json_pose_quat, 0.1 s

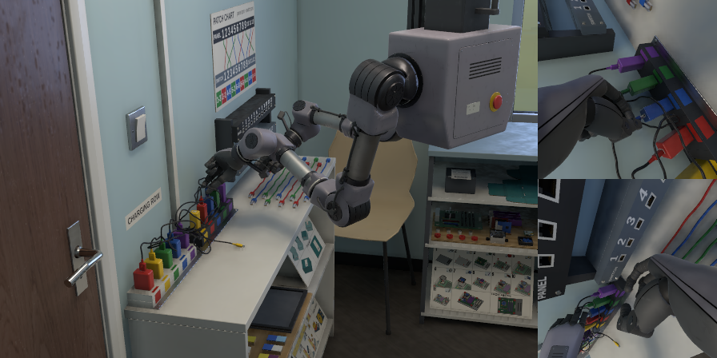R 620 124 132, -32 94 -9, 59 13 -80, 9, tips 16 29 108, 22 63 109, 5 44 74, -11 40 66, -27 38 59. L 565 356 124, 27 76 -59, -86 47 21, 0, tips 25 -38 124, 21 -51 119, 5 -52 124, -11 -32 67, -26 -32 61. Base. Camera -947 1319 785, 74 -58 -34, -63 -78 -3
{"right": {"position": [0.620, 0.124, 0.132], "rotation": [0.668, -0.652, -0.343, -0.105], "gripper": 0.009, "thumb": [0.016, 0.029, 0.108], "index": [0.022, 0.063, 0.109], "middle": [0.005, 0.044, 0.074], "ring": [-0.011, 0.040, 0.066], "little": [-0.027, 0.038, 0.059]}, "left": {"position": [0.565, 0.356, 0.124], "rotation": [0.333, -0.413, 0.790, 0.307], "gripper": 0.000, "thumb": [0.025, -0.038, 0.124], "index": [0.021, -0.051, 0.119], "middle": [0.005, -0.052, 0.124], "ring": [-0.011, -0.032, 0.067], "little": [-0.026, -0.032, 0.061]}, "base": [0.000, 0.000, 0.000]}

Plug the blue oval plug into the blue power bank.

{"right": {"position": [0.619, 0.125, 0.132], "gripper": 0.010, "middle": [0.005, 0.043, 0.073]}, "left": {"position": [0.565, 0.355, 0.123], "rotation": [0.341, -0.355, 0.823, 0.284], "thumb": [0.027, -0.074, 0.104], "index": [0.019, -0.032, 0.107], "ring": [-0.011, -0.033, 0.067], "little": [-0.026, -0.033, 0.060]}}
